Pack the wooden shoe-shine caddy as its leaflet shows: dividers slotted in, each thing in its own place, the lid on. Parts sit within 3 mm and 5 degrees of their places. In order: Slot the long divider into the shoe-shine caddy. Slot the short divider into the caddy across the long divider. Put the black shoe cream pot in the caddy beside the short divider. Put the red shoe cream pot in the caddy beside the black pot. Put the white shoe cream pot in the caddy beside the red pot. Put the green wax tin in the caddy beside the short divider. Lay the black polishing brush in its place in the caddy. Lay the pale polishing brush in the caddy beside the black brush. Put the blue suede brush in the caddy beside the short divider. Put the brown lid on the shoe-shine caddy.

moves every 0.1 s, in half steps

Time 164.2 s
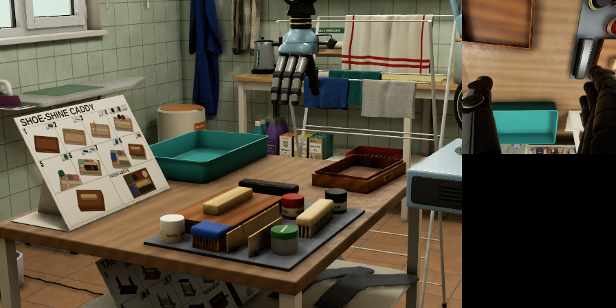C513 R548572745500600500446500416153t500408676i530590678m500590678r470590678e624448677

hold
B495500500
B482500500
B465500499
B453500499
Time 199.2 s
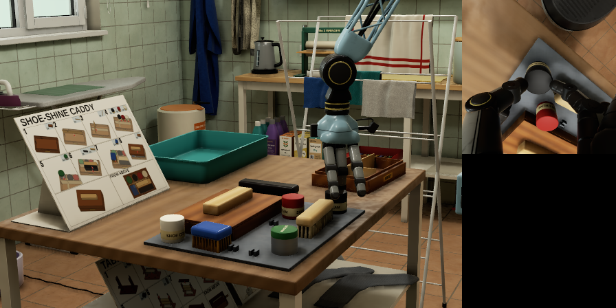C513 R564619680500600500508500400035t500470676i530625657m500528678r470619662e631456675

Rt500503499m500496499
Rt500508497i500495505m500487496r500503497
Rt500512496i500493506m500480493r500499501
Rt500513496i500493506m500479493r500495504
Ri500490508r500494504
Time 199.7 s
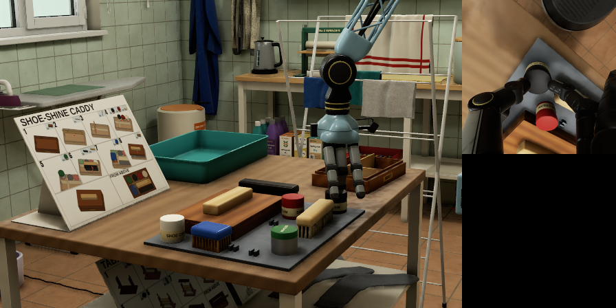C513 R564619680500600500508500400028t500474675i530615665m500525678r470615665e631456675

Ri500493505r500494504
R502498501r500494504
R502484501i500497502r500492505
R501462503
R500434506
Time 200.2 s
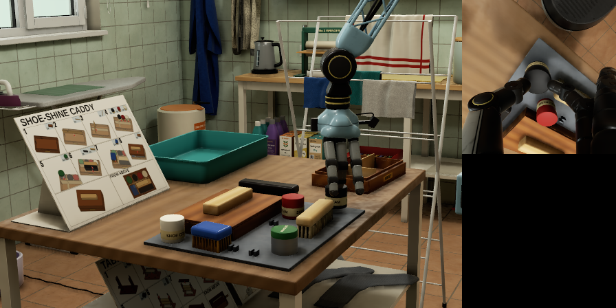C513 R564614681500600500508500400028t500473675i530606672m500525678r470604672e634455673

R503420516r500496502
R510434550500502500500
R517462584500504500500r500496502
R521486607500506500500
R522496612500506500500r500496502
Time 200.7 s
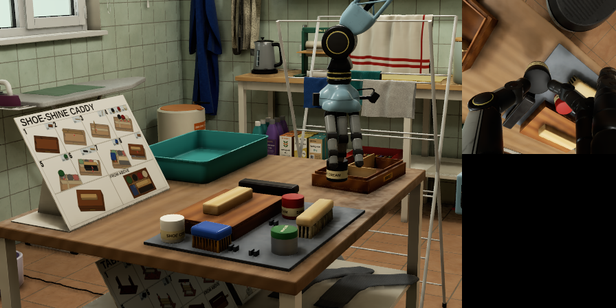C513 R567603698499600500505500400028t500473675i530606672m500525678r470600674e644451670

R523500610500506500500
R523500610500508500500e520522552
R523500610502508501500e518524551
R523500610503510499500
R521500609503510499500
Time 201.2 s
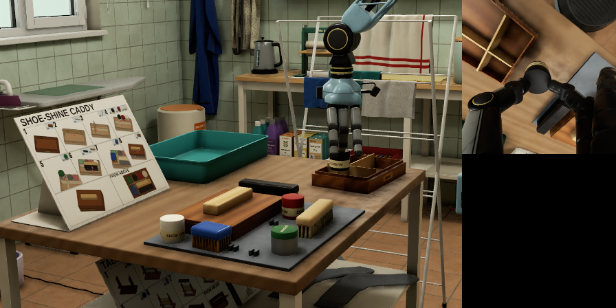C513 R573603726500600499498499400028t500473675i530606672m500525678r470597676e649457683

R521500609502510501500
R523498610502508501500
R523500610502508501500
R519502609502506501500
R520502605502506501500
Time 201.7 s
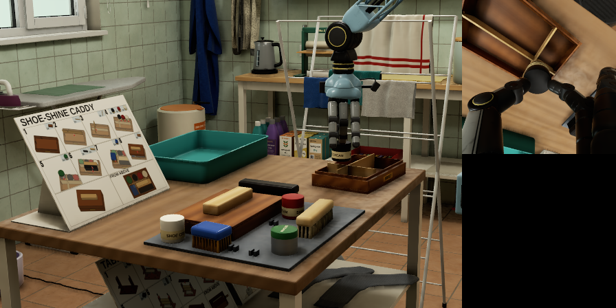C513 R578603754499600499491499400028t500473675i530606672m500525678r470597676e652464696

R517504584
R513508560
R506508530
hold
hold
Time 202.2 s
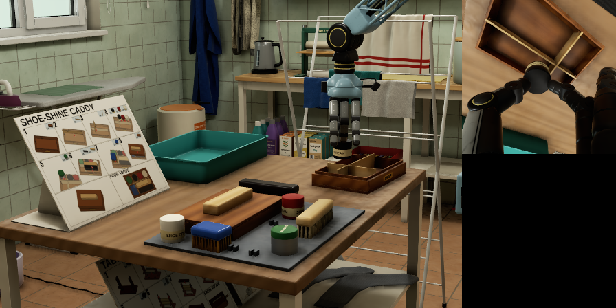C513 R580605765499600500490500401028t500473675i530606672m500525678r470597676e654470703

hold
hold
R500518500
R501538498
R501556498
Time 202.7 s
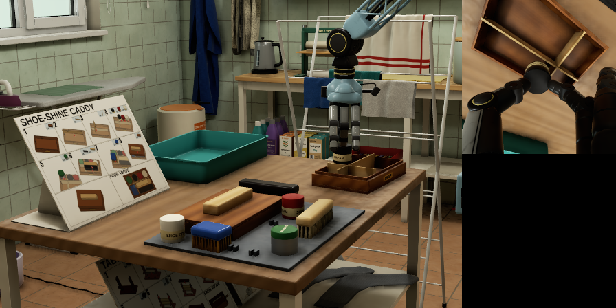C513 R580608764499600500490500401028t500473675i530606672m500525678r470597676e653471704

R500558500
R502550501
R500536500
R500518500502500501500
hold
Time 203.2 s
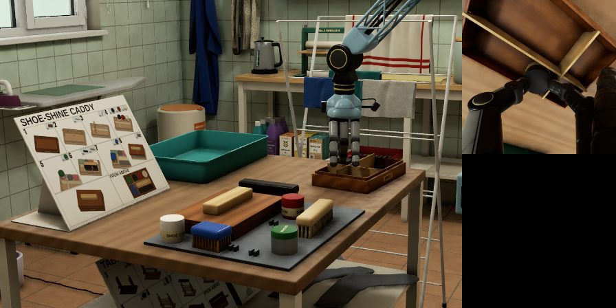C513 R580619764499600500490500401028t500473675i530606672m500525678r470597676e650475709

hold
hold
Rt500512496i500504497m500482493r500501499
Rt500504499i500505496m500491497r500512493
Rt500496500i500513490m500502499r500522486
R501498498t500494500i500514490m500506500r500523485
